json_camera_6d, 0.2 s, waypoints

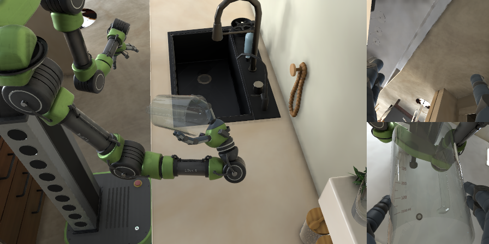R 12 -16 1028, -79 -47 -40, -37 88 -30, 105, tips 0 -61 145, 12 59 146, -12 63 147. L -312 -342 1842, 17 25 95, -75 66 -4, 126, tips 0 75 145, 12 -74 147, -12 -74 147. Camera 1979, -7 -64 -77
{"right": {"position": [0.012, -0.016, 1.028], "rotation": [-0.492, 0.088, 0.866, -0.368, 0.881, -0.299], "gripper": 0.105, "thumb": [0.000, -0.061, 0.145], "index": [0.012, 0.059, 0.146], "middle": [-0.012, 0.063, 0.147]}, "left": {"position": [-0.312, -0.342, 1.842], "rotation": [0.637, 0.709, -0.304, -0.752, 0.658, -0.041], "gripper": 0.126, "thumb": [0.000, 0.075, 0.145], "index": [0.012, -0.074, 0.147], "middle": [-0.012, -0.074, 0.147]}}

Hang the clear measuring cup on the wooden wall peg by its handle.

{"right": {"position": [0.019, -0.040, 1.017], "rotation": [-0.630, 0.032, 0.776, -0.194, 0.961, -0.198], "gripper": 0.090, "thumb": [0.000, -0.043, 0.147], "index": [0.012, 0.044, 0.148], "middle": [-0.012, 0.046, 0.149]}, "left": {"position": [-0.312, -0.342, 1.842], "rotation": [0.637, 0.708, -0.305, -0.752, 0.658, -0.041], "gripper": 0.126, "thumb": [0.000, 0.075, 0.145], "index": [0.012, -0.074, 0.147], "middle": [-0.012, -0.074, 0.147]}}
